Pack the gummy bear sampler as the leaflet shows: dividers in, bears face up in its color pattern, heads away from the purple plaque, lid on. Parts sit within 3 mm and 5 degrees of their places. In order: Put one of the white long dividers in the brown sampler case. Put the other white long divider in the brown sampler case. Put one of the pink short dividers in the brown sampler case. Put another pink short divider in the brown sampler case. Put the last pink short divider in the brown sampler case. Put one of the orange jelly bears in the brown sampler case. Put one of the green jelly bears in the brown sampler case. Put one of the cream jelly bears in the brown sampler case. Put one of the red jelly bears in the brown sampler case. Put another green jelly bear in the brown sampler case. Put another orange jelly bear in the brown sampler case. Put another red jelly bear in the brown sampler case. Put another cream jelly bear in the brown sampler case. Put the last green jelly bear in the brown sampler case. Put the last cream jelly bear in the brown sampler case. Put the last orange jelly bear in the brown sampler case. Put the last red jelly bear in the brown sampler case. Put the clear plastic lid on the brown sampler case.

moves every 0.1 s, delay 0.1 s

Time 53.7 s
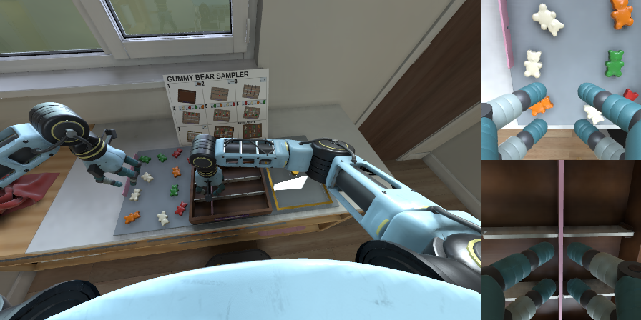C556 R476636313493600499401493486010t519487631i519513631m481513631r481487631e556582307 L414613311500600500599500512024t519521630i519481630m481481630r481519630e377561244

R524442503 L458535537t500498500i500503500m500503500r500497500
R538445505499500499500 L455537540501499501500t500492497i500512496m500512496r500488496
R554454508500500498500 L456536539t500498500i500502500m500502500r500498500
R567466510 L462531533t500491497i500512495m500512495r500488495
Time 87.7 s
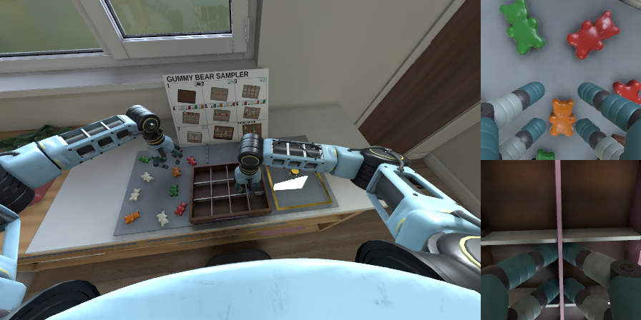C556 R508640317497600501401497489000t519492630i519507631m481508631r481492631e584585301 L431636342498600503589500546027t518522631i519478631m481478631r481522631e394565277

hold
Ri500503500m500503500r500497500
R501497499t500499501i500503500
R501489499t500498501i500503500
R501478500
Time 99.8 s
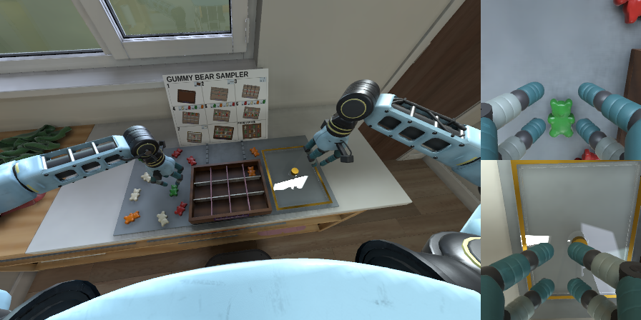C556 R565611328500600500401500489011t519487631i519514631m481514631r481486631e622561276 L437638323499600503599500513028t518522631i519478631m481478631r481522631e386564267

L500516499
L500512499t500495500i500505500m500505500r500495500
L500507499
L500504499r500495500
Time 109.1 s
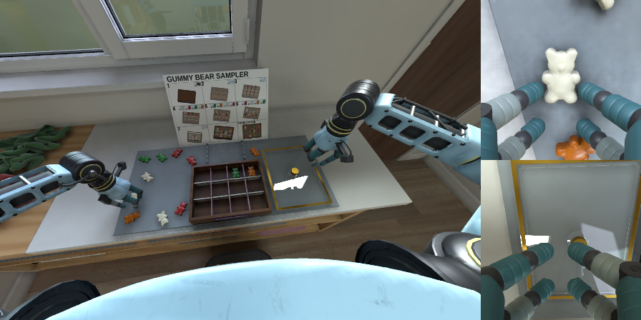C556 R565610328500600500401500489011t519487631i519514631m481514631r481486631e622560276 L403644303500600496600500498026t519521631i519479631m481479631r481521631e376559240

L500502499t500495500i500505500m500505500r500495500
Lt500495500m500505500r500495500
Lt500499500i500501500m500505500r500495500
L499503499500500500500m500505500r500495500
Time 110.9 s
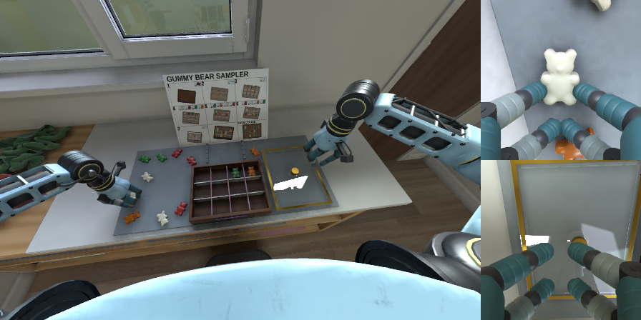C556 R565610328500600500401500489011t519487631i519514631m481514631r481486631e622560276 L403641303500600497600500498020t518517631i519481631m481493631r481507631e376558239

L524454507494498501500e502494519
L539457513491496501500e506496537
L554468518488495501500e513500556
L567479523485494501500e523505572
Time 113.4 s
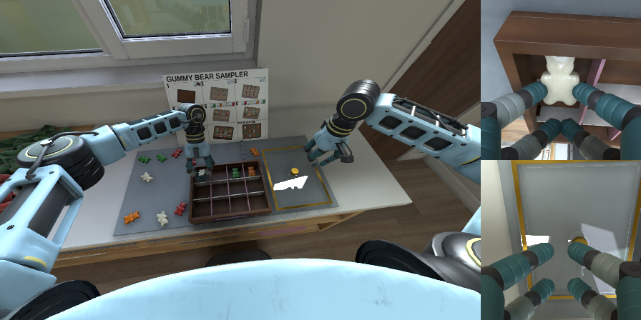C556 R565611328500600500401500489011t519487631i519514631m481514631r481486631e622560275 L466634325504587451599505516020t518517631i519481631m481493631r481507631e417568293

Lt500501500i500499500m500499500r500501500
Lt500503500i500497500m500497500r500503500
Lt500505500i500495500m500495500r500505500
Lt500507500i500494500m500487500r500513500
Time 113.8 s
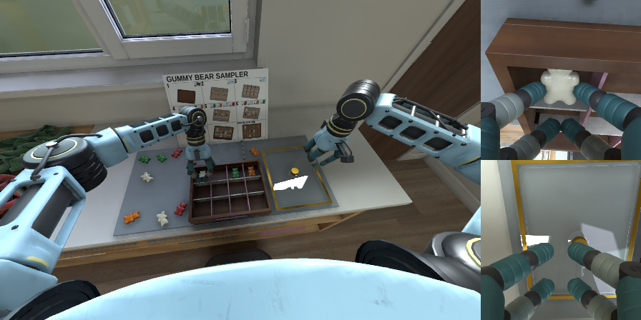C556 R565611328500600500401500489011t519487631i519514631m481514631r481486631e622560276 L466636324503587451599505516024t518519631i519479631m481492631r481508631e418569293

Lt500505500i500496500
Li500496500
Lt500505501i500495500
L500500499500501500500m500498500r500502500
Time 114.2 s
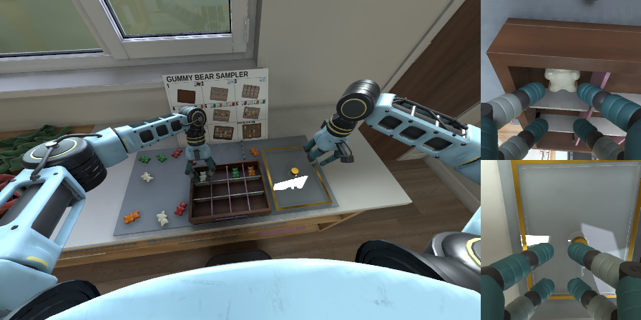C556 R565611328500600500401500489011t519487631i519514631m481514631r481486631e622560276 L466636325503587451599505516026t518521630i519479631m481480631r481520631e418569293

Lt500505501
Lt500506501i500494501
L500500499500500500500i500494501
Lt500507501i500493501
hold
L500498499t500508501i500492501
L500491499t500508502i500492502
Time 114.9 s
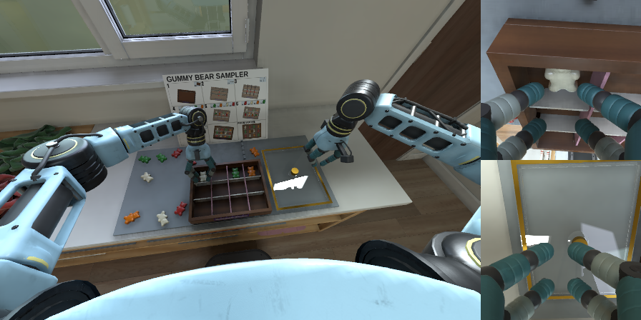C556 R565610328500600500401500489011t519487631i519514631m481514631r481486631e622560276 L466636325503587451599505515027t518521630i519478630m481479631r481521631e418569293

L500482499501499500500t500504501i500496501
L499475499503491500500t500498500i500503500m500504499r500496499
L498474499506481501500i500506499
L497482499510468502500
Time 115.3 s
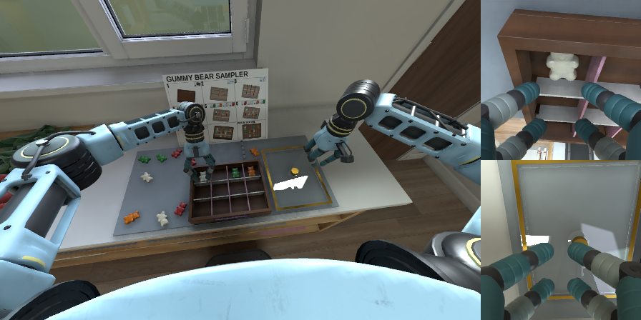C556 R565611328500600500401500489011t519487631i519514631m481514631r481486631e622560275 L466632325504588452598505518034t518525631i519474631m481479631r481521631e416567293

L497492500513458503500t500496500i500504500m500503501r500497501
L497501500514452505500t500496500i500504500
L498505500514449507500t500496501m500503501r500497501
L499506500513448509500t500496500i500504500m500503500r500497500
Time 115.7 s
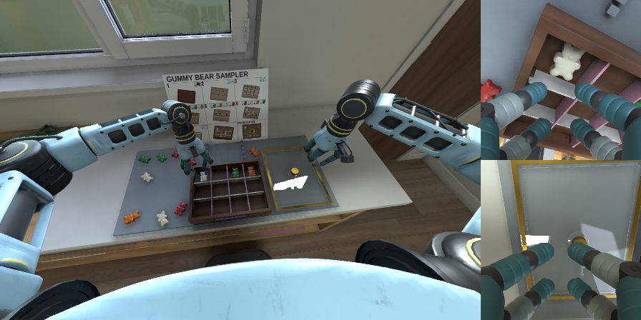C556 R565610328500600500401500489011t519487631i519514631m481514631r481486631e622560276 L466629326518594471580504560021t518519631i519481631m481484631r481517631e405565287

L500507500512448510500t500495500i500504500m500505500r500495500
L500507501510448512500t500495500e491493494
L500507501509449513500t500495500i500504500m500504500r500496500
L500507502507452513500t500496500i500504500
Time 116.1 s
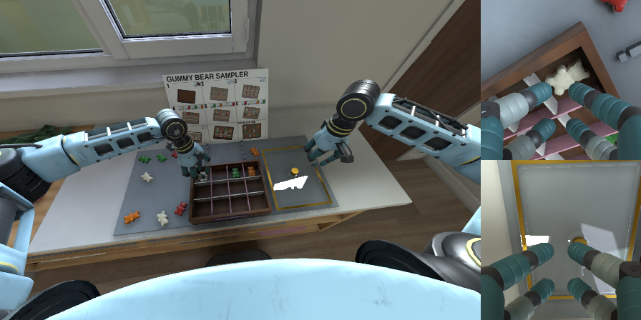C556 R565610328500600500401500489011t519487631i519514631m481514631r481486631e622560276 L466631326517598491542501591013t518514631i519485631m481487631r481513631e399564282

L501506501505457513500t500497500m500502500r500498500
L501505501503465511500i500504500
L500503501502473508500t500497499i500503499m500504498r500496498
L500502500501483505500t500499500i500502500m500501500r500499500
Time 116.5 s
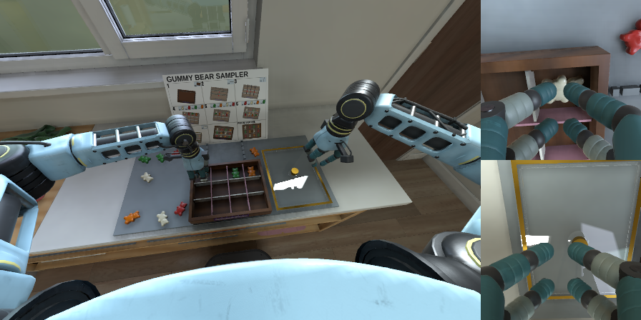C556 R565611328500600500401500489011t519487631i519514631m481514631r481486631e622560276 L466633327503600503491497600004t518510631i519489631m481490631r481510631e401563284

hold
hold
Lt500501500
hold
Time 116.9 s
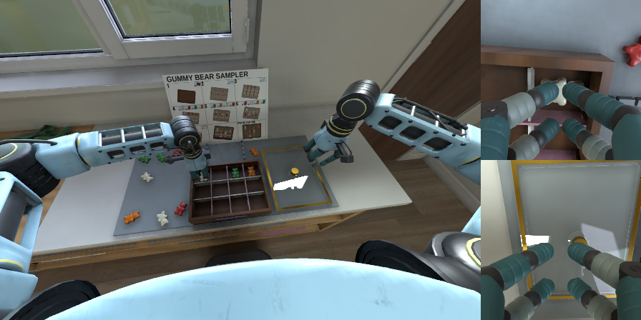C556 R565611328500600500401500489011t519487631i519514631m481514631r481486631e622560276 L466634328499600504480496598002t518509631i519490631m481491631r481509631e402563286

hold
L499504499
L499509499
L499513499
L499515500
L499515500
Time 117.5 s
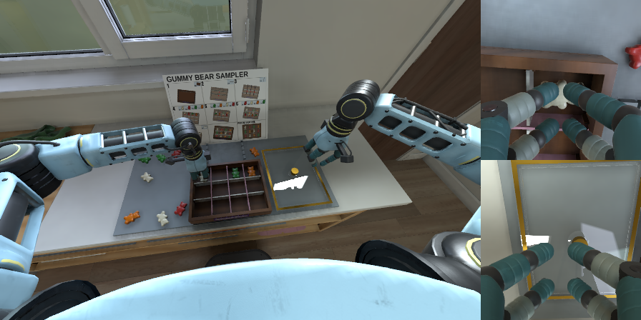C556 R565611328500600500401500489011t519487631i519514631m481514631r481486631e622560276 L465636328499600503480496598003t518509631i519491631m481491631r481509631e403564286

L499513500
L499510499501502500500
L499506499502504500500
L498503499503506500500
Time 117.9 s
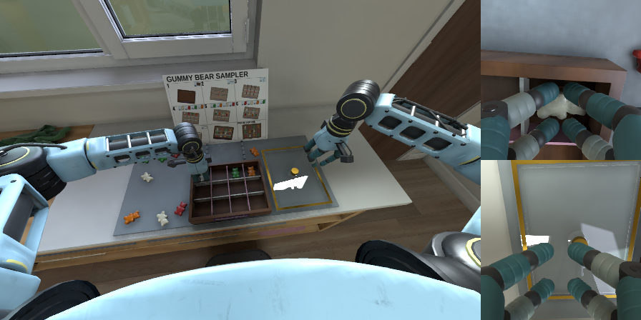C556 R565611328500600500401500489011t519487631i519514631m481514631r481486631e622560276 L465640328499600503480496598003t518509631i519491631m481491631r481509631e403566286

L498502499503507501500
L498502499503507501500
L498501499503506500500
L499501499502505500500m500499500
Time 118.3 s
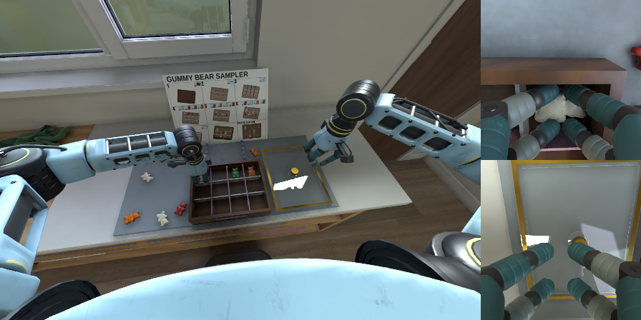C556 R565611328500600500401500489011t519487631i519514631m481514631r481486631e622560276 L465641328499600506486494599003t518509631i519491631m481492631r481509631e403566285

L499501499501502500500i500500501m500498501
L499501499500499500500
L499499499500496500500
L499492499
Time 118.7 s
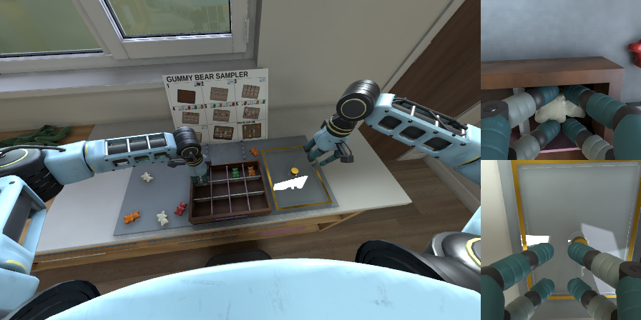C556 R565611328500600500401500489011t519487631i519514631m481514631r481486631e622560276 L465641328499600508490492599003t518509631i519490631m481492631r481509631e402566285

L499483499t500506500i500494500m500491501r500506500
L500476499t500516500i500482500m500479500r500516500
L500474498i500482499
L500481499i500488499m500489499
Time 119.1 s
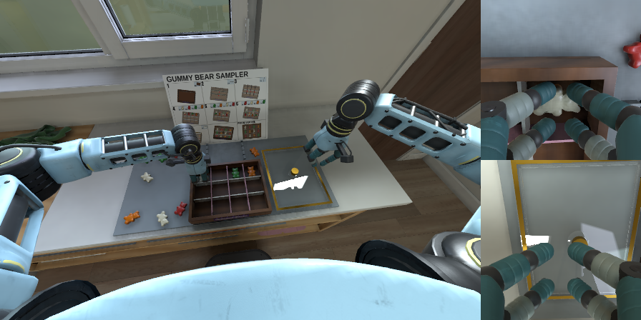C556 R565611328500600500401500489011t519487631i519514631m481514631r481486631e622560276 L465638328499600508487492599014t518515631i519485632m481484632r481514631e402564285

L500489499i500496500m500498500
Lm500501500
Li500501500r500501500
hold
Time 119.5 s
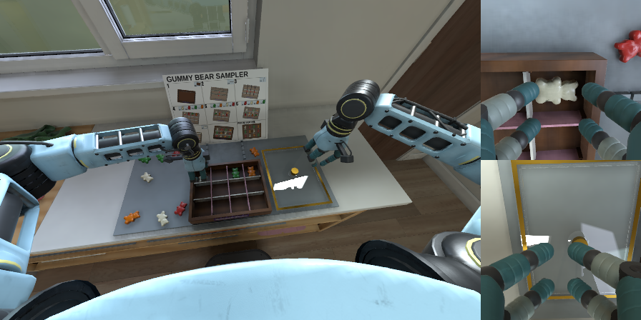C556 R565611328500600500401500489011t519487631i519514631m481514631r481486631e622560276 L465633328499600508487492599035t518525631i519474631m481473631r481525631e401563285

hold
L497493502500503500500
L494489507500508500500t500499500i500501500m500502500r500498500
L487489516499519501500m500501500r500499500
L480493525498530501500m500502500
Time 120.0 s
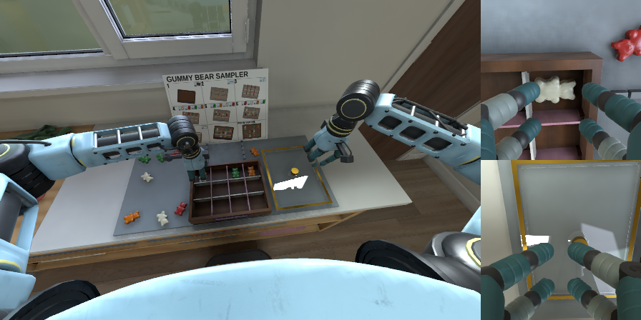C556 R565611328500600500401500489011t519487631i519514631m481514631r481486631e622560276 L464632329499600508490492599034t518525631i519475631m481474631r481525631e401562285

L474497533497539502500m500501500
L470498539497546502500t500499500i500501500m500502500r500498500
L468499542498549503500m500501500r500499500
L468499543498550503500m500501500
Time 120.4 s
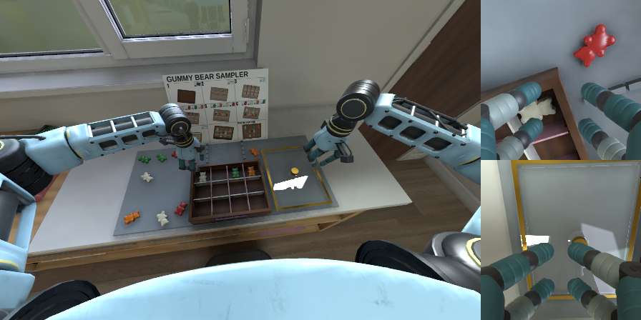C556 R565611328500600500401500489011t519487631i519514631m481514631r481486631e622560276 L458630338500600505527496596033t518524631i519476631m481476631r481524631e401560285

L470504540499548503500i500501500
L473509536499543503500
L479516526500532502500
L486519516501521502500
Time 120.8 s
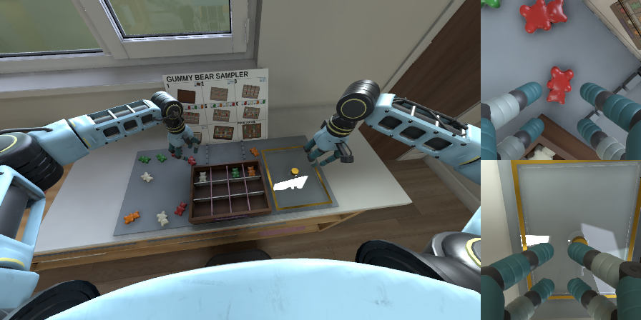C556 R565611328500600500401500489011t519487631i519514631m481514631r481486631e622560276 L448631351499600502571499570031t518524631i519477631m481477631r481523631e405561288

L493515507
L497509502
hold
hold
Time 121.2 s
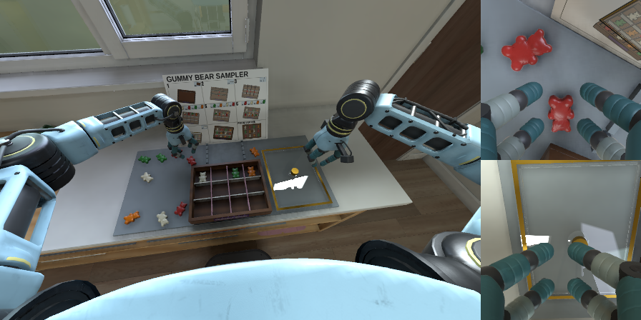C556 R565611328500600500401500489011t519487631i519514631m481514631r481486631e622560275 L445636355498600502582500557031t518524631i519477631m481477631r481523631e408563289

hold
hold
L500507498500498500500
L500515497500497500500
L500520497
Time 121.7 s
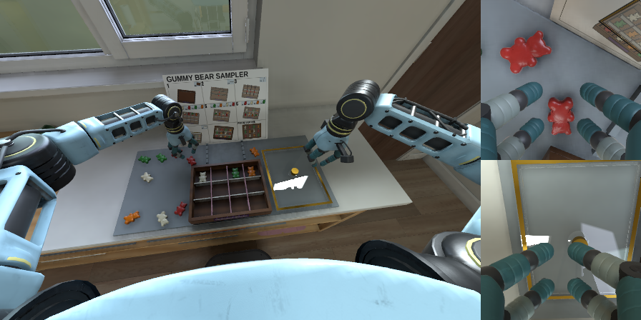C556 R565611328500600500401500489011t519487631i519514631m481514631r481486631e622560275 L445637355498600503582500557031t518524631i519477631m481477631r481523631e408563289

L500521497500498500500
L500517498
L500512498t500495500i500505500m500505500r500495500
L500507499
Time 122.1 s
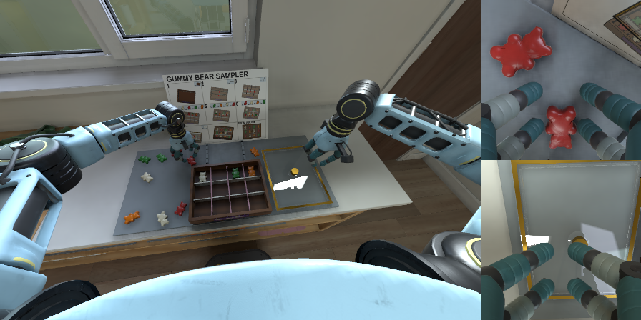C556 R565611328500600500401500489011t519487631i519514631m481514631r481486631e622560275 L445643355498600503581500559031t518524631i519477631m481477631r481523631e409566289

L499504499t500495500m500505500r500495500
L499503499t500495500i500505500m500506500r500495500
Lt500495500i500505500r500494500
Lt500495500m500506499
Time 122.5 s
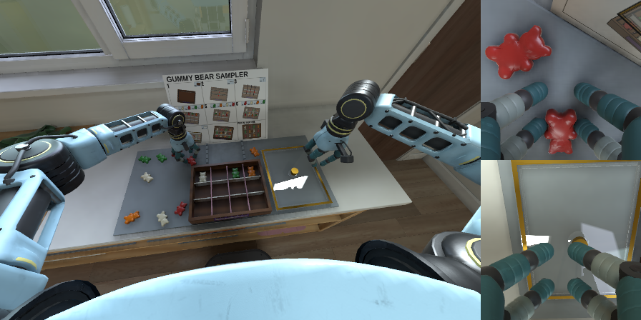C556 R565611328500600500401500489011t519487631i519514631m481514631r481486631e622560276 L445644355498600503581500559021t518519631i519481631m481479632r481521631e410567290

Lt500495500i500505500m500507499r500494499
Lt500495500i500505500m500507499r500493499
Lt500495500m500502499r500498499
Lt500495500i500505500
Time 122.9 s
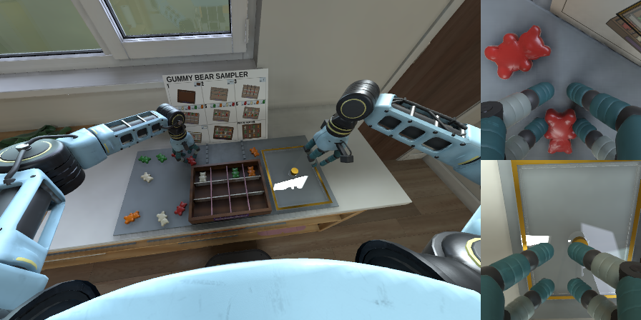C556 R565611328500600500401500489011t519487631i519514631m481514631r481486631e621560276 L445644355498600502581500559008t518512631i519487631m481481632r481519632e410567290

Lt500495500i500505500
Lt500495500i500505500m500501500r500499500
Lt500497500i500505500
Lt500498499i500503498m500505499r500495499
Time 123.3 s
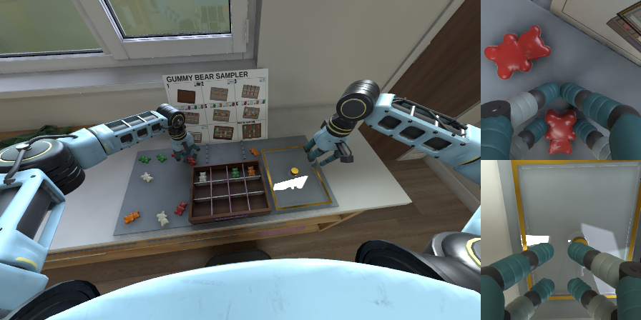C556 R565611328500600500401500489011t519487631i519514631m481514631r481486631e621560276 L445644355498600502581500559000t518506631i519492631m481480631r481519631e410567290

hold
Lt500497499i500504498m500506499r500494499
L499501499t500497499
L499493499e499493501
L499481498500499500500
L501465497501495500500
L504453495500489500500
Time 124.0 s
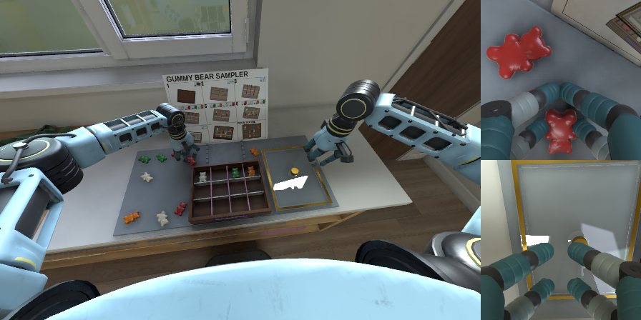C556 R565611328500600500401500489011t519487631i519514631m481514631r481486631e622560275 L445643355498600503581500559000t518505631i519492631m481482631r481518631e409565290

L508453491500477500500
L513459488500465500500
L517472485500454500500
L520484483500447500500
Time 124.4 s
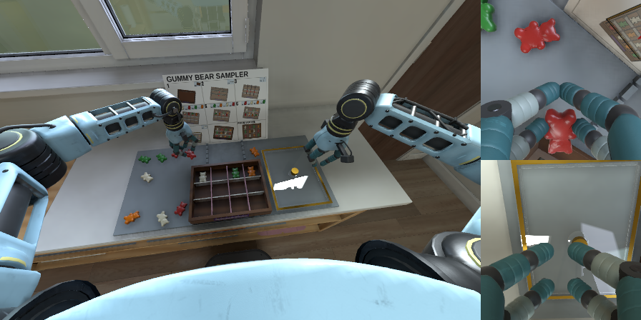C556 R565610328500600500401500489011t519487631i519514631m481514631r481486631e622560276 L447629353497600503568500574000t518505631i519492631m481481631r481518631e406559289

L521493482499443500500
L522497481499442499500
L522499481499441499500
L522499481500441500500
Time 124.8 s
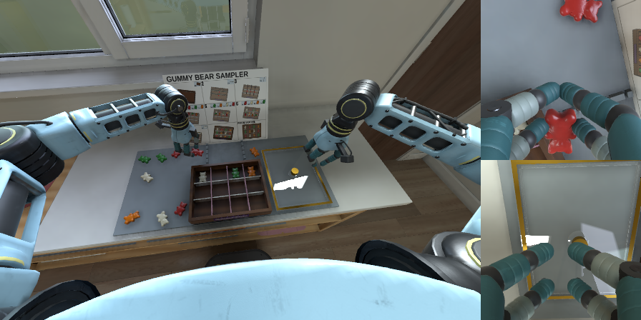C556 R565610328500600500401500489011t519487631i519514631m481514631r481486631e622560276 L453625348496600501515500599000t518505631i519492631m481482631r481518631e407558289

L521500481500441500500
L521500481500441500500e505499503
L522500481500441499500e505500503
L522499481500441499500
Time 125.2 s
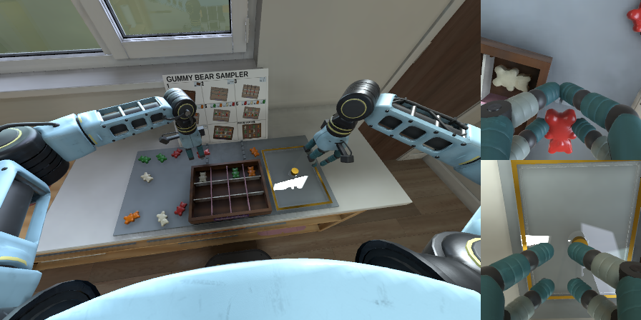C556 R565611328500600500401500489011t519487631i519514631m481514631r481486631e622560276 L460625342496600499453499589000t518505631i519492631m481482631r481518631e408559290

L522500481499441499500
L521500481499441500500
L522500481498442500500
L524499479495444501500
